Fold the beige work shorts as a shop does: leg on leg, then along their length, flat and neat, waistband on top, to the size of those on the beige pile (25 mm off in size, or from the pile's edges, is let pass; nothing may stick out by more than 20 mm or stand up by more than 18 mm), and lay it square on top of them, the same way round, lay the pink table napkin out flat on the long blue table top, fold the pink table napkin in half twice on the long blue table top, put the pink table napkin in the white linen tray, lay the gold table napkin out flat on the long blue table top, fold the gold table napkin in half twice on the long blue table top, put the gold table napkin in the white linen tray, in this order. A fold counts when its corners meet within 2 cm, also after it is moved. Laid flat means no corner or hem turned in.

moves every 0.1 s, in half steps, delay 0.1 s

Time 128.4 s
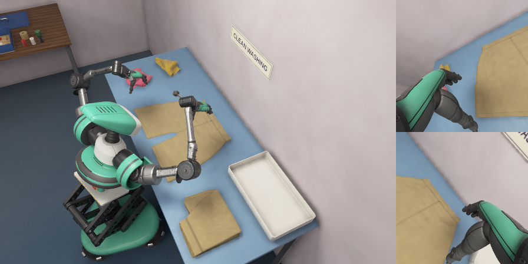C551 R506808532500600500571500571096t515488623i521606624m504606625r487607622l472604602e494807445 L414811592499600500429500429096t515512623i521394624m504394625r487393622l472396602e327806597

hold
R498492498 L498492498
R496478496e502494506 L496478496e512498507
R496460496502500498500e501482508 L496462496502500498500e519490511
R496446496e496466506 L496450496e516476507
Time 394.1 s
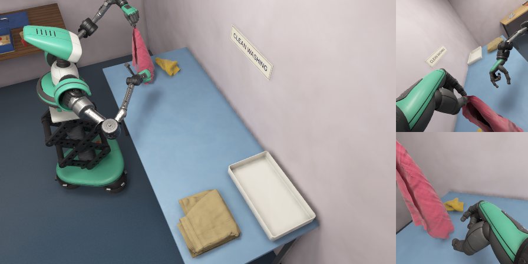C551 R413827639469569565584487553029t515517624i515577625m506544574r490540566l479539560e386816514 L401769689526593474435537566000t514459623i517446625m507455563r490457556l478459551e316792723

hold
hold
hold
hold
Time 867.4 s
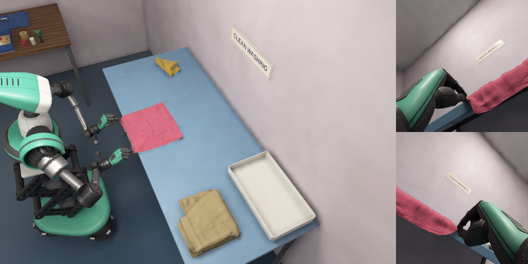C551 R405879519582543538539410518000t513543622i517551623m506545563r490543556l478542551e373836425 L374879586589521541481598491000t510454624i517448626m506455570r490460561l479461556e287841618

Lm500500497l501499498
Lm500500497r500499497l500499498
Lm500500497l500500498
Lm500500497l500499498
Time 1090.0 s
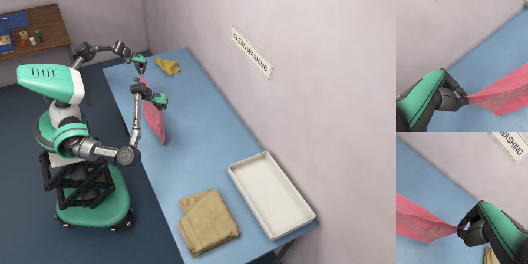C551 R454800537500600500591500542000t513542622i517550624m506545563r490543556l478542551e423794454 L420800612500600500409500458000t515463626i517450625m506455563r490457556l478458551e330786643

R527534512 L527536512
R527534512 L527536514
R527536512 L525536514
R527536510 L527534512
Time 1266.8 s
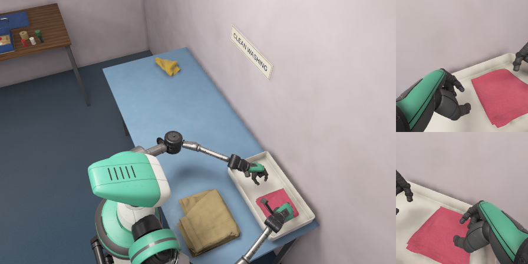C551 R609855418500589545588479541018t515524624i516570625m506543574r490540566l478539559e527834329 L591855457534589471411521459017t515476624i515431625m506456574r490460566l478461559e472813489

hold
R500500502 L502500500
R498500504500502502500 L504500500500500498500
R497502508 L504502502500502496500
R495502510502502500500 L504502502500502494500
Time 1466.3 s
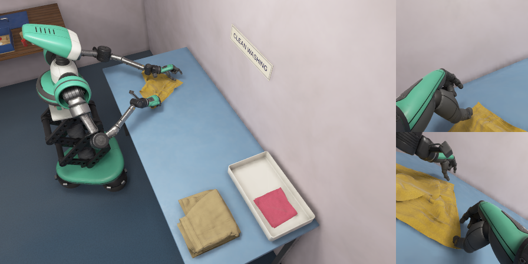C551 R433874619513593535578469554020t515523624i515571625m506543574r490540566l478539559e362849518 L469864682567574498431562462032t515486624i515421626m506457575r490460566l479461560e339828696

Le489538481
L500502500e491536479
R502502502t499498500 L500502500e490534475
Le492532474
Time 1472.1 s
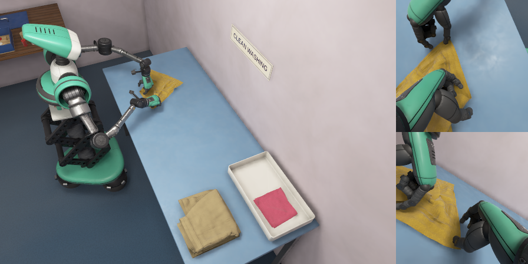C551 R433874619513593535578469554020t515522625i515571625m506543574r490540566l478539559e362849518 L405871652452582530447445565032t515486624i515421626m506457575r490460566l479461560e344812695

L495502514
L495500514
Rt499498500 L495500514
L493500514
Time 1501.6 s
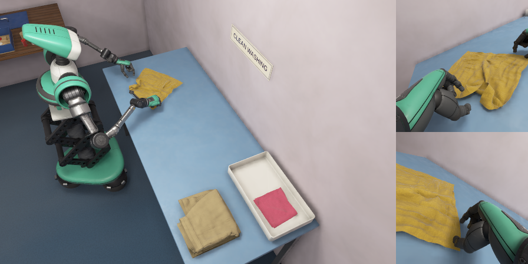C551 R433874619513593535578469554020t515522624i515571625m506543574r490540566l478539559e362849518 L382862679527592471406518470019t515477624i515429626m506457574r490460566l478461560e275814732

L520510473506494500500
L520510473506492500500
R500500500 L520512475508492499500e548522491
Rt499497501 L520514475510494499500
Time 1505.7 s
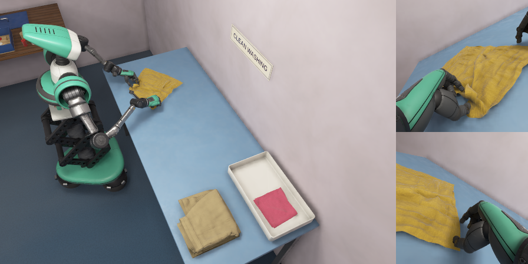C551 R433874619513593535578469554020t515522624i515571625m506543574r490540566l478539559e362849518 L389875669530594484410522461017t516475624i515429626m506457574r490460566l478461560e291829727

L482504501504490500500t498504501
L482504501504488500500t498505501
L480504499502488500500
L480504499502490500500t498506501
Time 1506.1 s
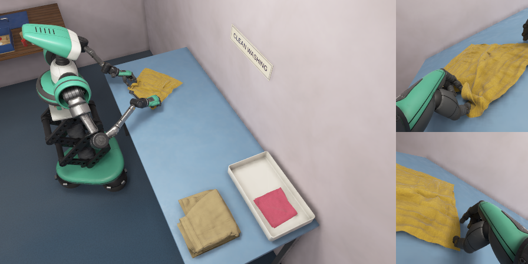C551 R433874619513593535578469554020t515522624i515571625m506543574r490540566l478539559e362849518 L385875670532594489414523454017t516475624i515429626m506457574r490460566l478461560e290830727

L482504501504490500500
L482504501504490500500t498506501
L482504499502490500500
L480504499502490502500t497506500
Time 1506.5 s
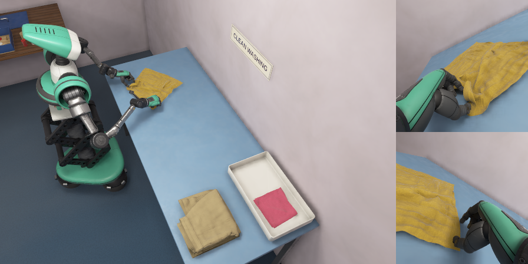C551 R433874619513593535578469554020t515522624i515571625m506543574r490540566l478539559e362849518 L381874670533594492418525449018t516476625i515429626m506457574r490460566l478461560e289832726

L480504499502490502500t497506500
L482504497502490502500t497506500
L482504497502492500500
L482504497502492500500
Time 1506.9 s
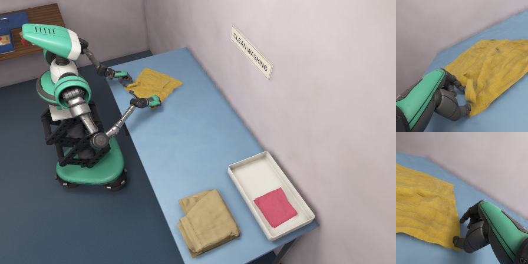C551 R433874619513593535578469554020t515522624i515571625m506543574r490540566l478539559e362849518 L378874670533594496422525443020t514478624i515429626m506457574r490460566l478461560e289833725

Rt499498500 L480504497502490502500
L482504497504490502500
L484504499504492502500
L486504499502494500500
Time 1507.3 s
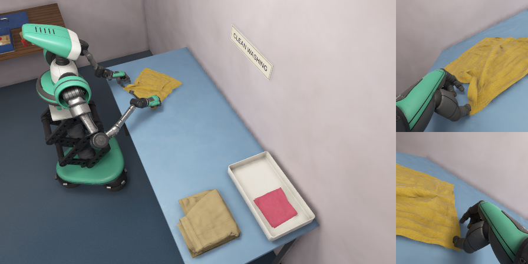C551 R433874619513593535578469554020t515522624i515571625m506543574r490540566l478539559e362849518 L374874670533594500425526439020t514478624i515429626m506457574r490460566l478461560e289835724

L490504499500496500500t499505501
L492504499
Lt499505501
hold
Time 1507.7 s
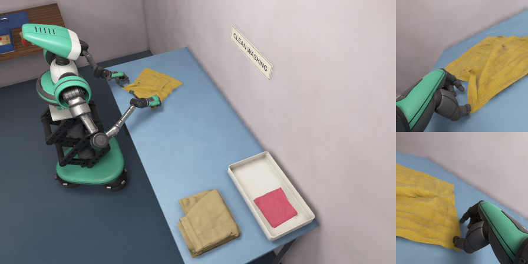C551 R433874619513593535578469554020t515522624i515571625m506543574r490540566l478539559e362849518 L372874670533594501427526437019t515477624i515429626m506457574r490460566l478461560e289836724

hold
R502502502 L500504500
R502502504 L500504502
R502502504 L502504504 B498499500
R504502506t500499501 L504504506502498500500 B497498500
R507502508 L505504508t498504500 B496498500
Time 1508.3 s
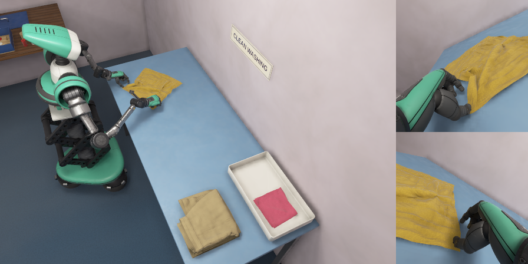C551 R433874619513593535578469554021t515522624i515571625m506543574r490540566l478539559e362849518 L372874670533594500427526437020t515477625i515429626m506457574r490460566l478461560e288836724

R507502510 L507504508 B495497500
R509504513t500499500 L507504512 B494497500
R509504515 L509504513 B493496500
R511502515 L509504515 B492496499
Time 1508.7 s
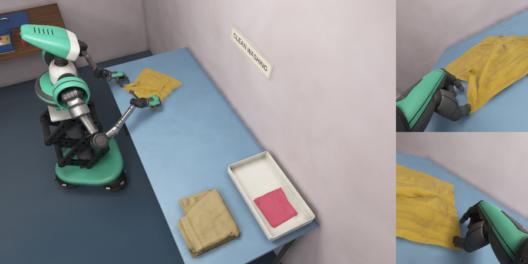C551 R433874619513593534578469554020t515523625i515571625m506543574r490540566l478539559e362850519 L372874670533594501428526436019t515477624i515429626m506457574r490460566l478461560e287835722

R511502517 L511504519 B492495499
R513502519 L511504519 B491495499
R513502521t499497500 L513504521 B490494500
R516502523 L514504523t499503501 B489493500
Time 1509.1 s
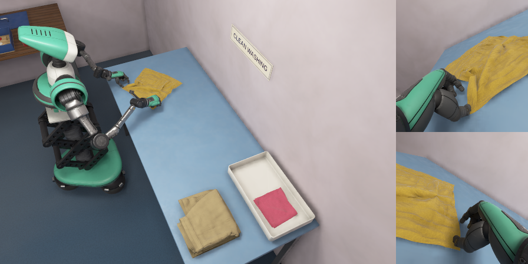C551 R433874619513593535578469554019t515523624i515571625m506543574r490540566l478539559e362851519 L372874670533594501427526437020t515478624i515429626m506457574r490460566l478461560e284834720

R516502523 L514504523 B488493500
R518502525 L516504525t499502501 B487493499
R516502527500498500500 L516504525 B487493499
R516502527t499497501 L518504527t499503500 B487492499
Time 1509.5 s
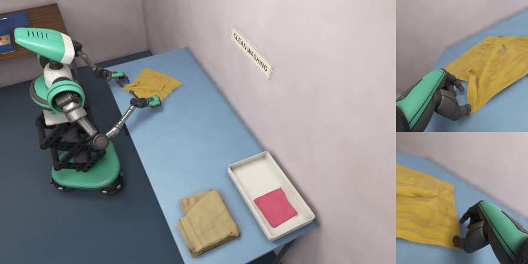C551 R433874619513593535579469554019t515523624i515571625m506543574r490540566l478539559e361853520 L372874669533594501427526437019t515477625i515429626m506457574r490460566l478461560e280832716

R518502527 L518504529 B486492499
R520502529 L518504529 B486492499
R520502529 L518504531 B485492500
R520502531t499496500 L520504531e500486506 B485491500
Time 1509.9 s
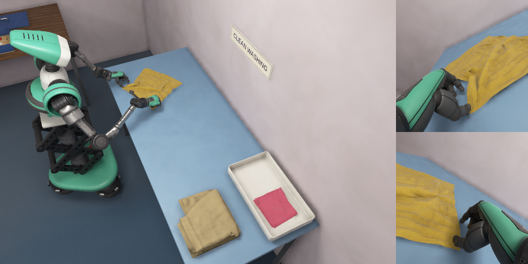C551 R433874619512593535578469554019t515523624i515571625m506543574r490540566l478539559e361853521 L372874669533594501427526437019t515477624i515429626m506457574r490460566l478461560e275830712

R520502531 L520504531 B485491499
R520502531 L520504531 B485491499
R520502531 L520504531 B485492499
R520502531 L518504531 B485491499
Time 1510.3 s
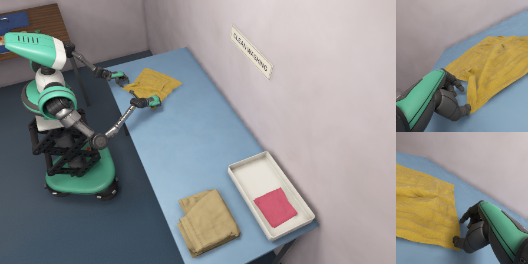C551 R433874619512593535578469554020t515522624i515571625m506543574r490540566l478539559e360854522 L372874669533594501427526437019t514477624i515429626m506457574r490460566l478461560e271828707

R520502531 L518504531 B485491499
R520502529 L520504531 B484491500
R520502529 L520502531500498500500t500503501 B485492500
R518502529 L518502531 B485492499
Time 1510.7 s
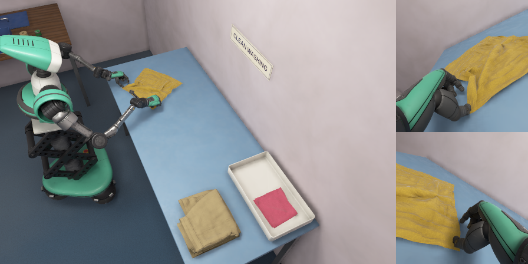C551 R433874619513593534578469554020t515522624i515571625m506543574r490540566l478539559e358853522 L372874669533594501427526437019t515477624i515429626m506457574r490460566l478461560e267826701

R518502529t499497501 L518504529 B486492499
R518502529 L518504527t499502500 B486492499
R518502527 L518504525 B487492499
R518502525 L518504525t499502500 B487493499
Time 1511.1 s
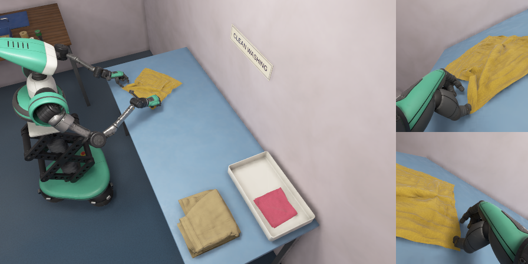C551 R433874619513593534579469554020t515522624i515571625m506543574r490540566l478539559e356851523 L372874670533595501427526436019t515477625i515429626m506457574r490460566l478461560e264826696

R516502523 L516504525 B488493500
R516502523500498500500 L516504523 B488493500
R515502521t500497500 L513504521 B489494500
R513502519 L513504519 B490495499
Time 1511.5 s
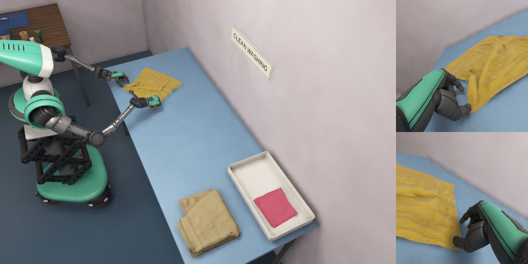C551 R433874619512593534578470554020t515522625i515571625m506543574r490540566l478539559e355849524 L372874669533594501427526437019t515477624i515429626m506457574r490460566l478461560e261825691

R511502519 L511504517 B491495499
R511502517 L511502517 B492495499
R509502515 L511502513 B493495500
R509502513 L509502511 B493496500
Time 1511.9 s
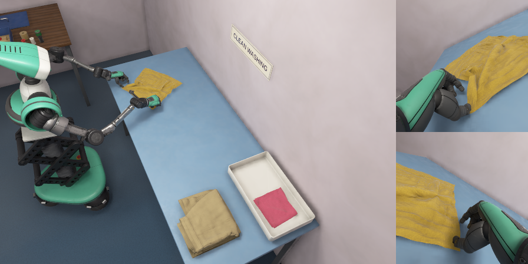C551 R433874619512593534578470554020t515522624i515571625m506543574r490540566l478539559e354847525 L372874669533594501427526437019t515477624i515429626m506457574r490460566l478461560e260825687

R509502511 L507504512 B494497500
R507502510 L505504510e506494502 B495498500
R505502508 L505502508 B497498500
L504502506 B498498500
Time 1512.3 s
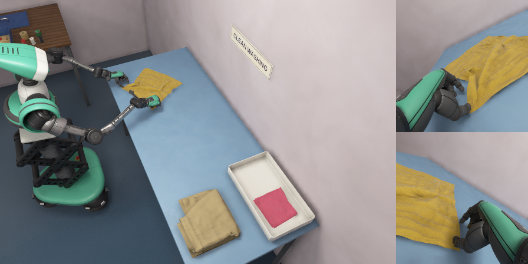C551 R433874619512593535578469554020t515522624i515571625m506543574r490540566l478539559e353846525 L372874669533594501427526437018t515476624i515429626m506457574r490460566l478461560e259825685

R502502502
R502502502
hold
hold
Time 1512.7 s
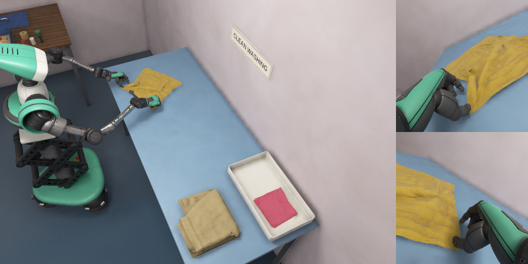C551 R433874619512593535578469554021t515522624i515571625m506543574r490540566l478539559e353846525 L372874669533594501427526437019t515477624i515429626m506457574r490460566l478461560e259824685

Rt499499500
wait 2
L500500498
R500502496 L498502494
R498502494t499500501 L495502490
R497502492 L493502488
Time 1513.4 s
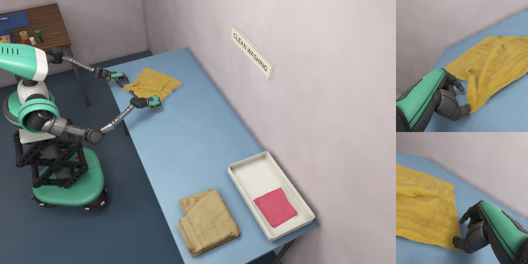C551 R433874619512593534578470554021t515522624i515571625m506543574r490540566l478539559e353846525 L372874669533594501427526437019t515477624i515429626m506457574r490460566l478461560e259824685

R497502490 L493502486
R497502490 L493502486t501503500
R497504492 L493502486
R497504492t499496500 L493502488
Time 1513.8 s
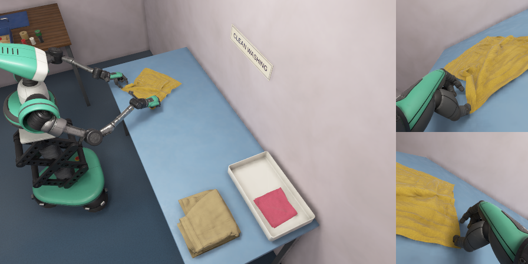C551 R432874617513593535578469554018t515524625i515571625m506543574r490540566l478539559e352847524 L371874667533594501427526437019t515477624i515429626m506457574r490460566l478461560e258825684

R497504492t498496500 L493502488
R497502492t498495500 L493502488
R497502490t498494500 L493502486t499503501
R497504490 L493502486t499503501
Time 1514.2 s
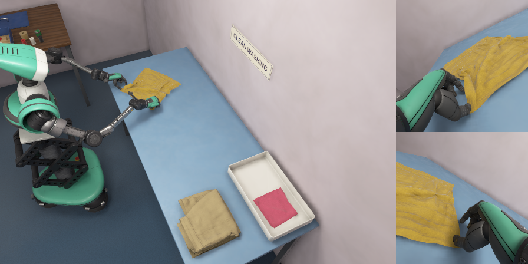C551 R432874616512593535578469554018t515524624i515571625m506543574r490540566l478539559e352847522 L369874664533594501427526437019t516477624i515429626m506457574r490460566l478461560e258825684

R497504492 L493502486
R497504492 L493504488
R497504492t499495501 L493502488
R497504492 L493502488
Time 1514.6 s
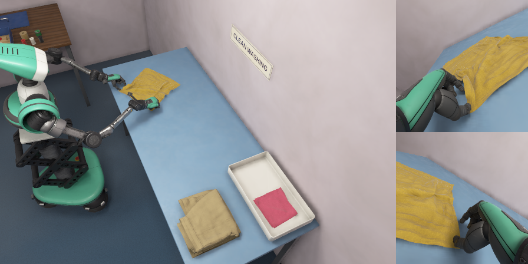C551 R431874614513593535578469554019t515523624i515571625m506543574r490540566l478539559e351848520 L368874662533594501427526437018t515476624i515429626m506457574r490460566l478461560e257825684

R497504492 L493502486t499504501
R497504490t498494501 L493504486
R497504490 L495504486
R499504490 L495502486
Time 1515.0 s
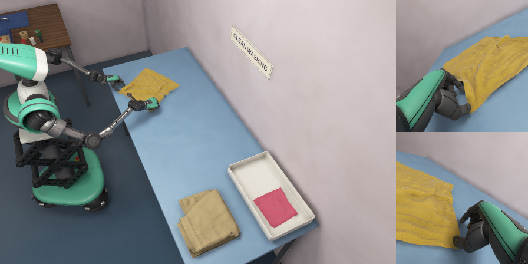C551 R430874612512593535578469554020t515523624i515571625m506543574r490540566l478539559e351849519 L366874659533594501427526437018t515476625i515429626m506457574r490460566l478461560e257826684

R499506490t498495500 L493502486t499505500
R497506490 L493504488t499505500
R497506492 L495504490
L497502492
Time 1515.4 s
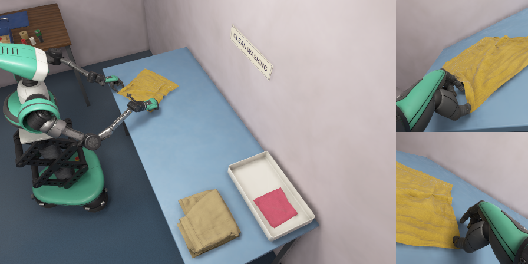C551 R430874611512593535578469554020t515523624i515571625m506543574r490540566l478539559e351849517 L364874656533594501427526437018t515476624i515429626m506457574r490460566l478461560e257826684

Lt499505500
R500504498
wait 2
R500504496
R497504492 Lt500503501
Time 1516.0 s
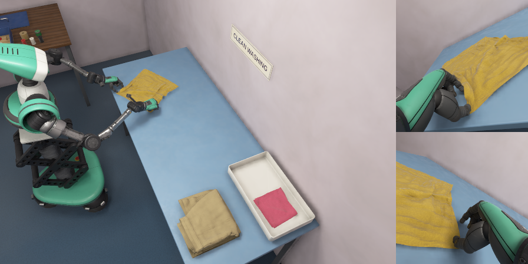C551 R430874610512593535578469554020t515522624i515571625m506543574r490540566l478539559e350849517 L364874655533594501427526437020t515478624i515429626m506457574r490460566l478461560e257826684

R495502490
R495502490
R495502490
R495504488
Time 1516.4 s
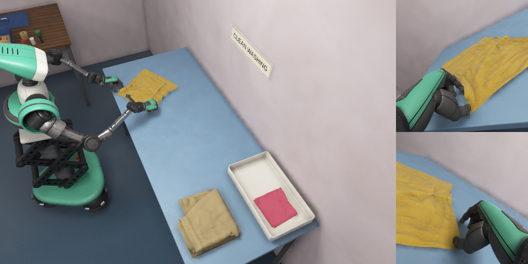C551 R429874609512593535578469554021t515521624i515571625m506543574r490540566l478539559e350850515 L364874655533594501427526437020t515478624i515429626m506457574r490460566l478461560e257826684

R495502488t498497501 Lt500503501
R495502490
R495502490
R493504490t499497500 Lt500503500
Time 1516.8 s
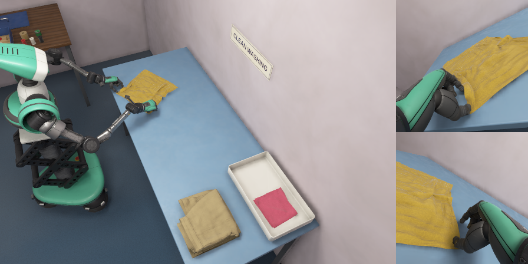C551 R428874607512593535578469554021t515521625i515571625m506543574r490540566l478539559e349851513 L364874655533594501427526437019t515477625i515429626m506457574r490460566l478461560e257826684

R493504488
R495502488t499497500
R497502492
R498502496 Lt501502500
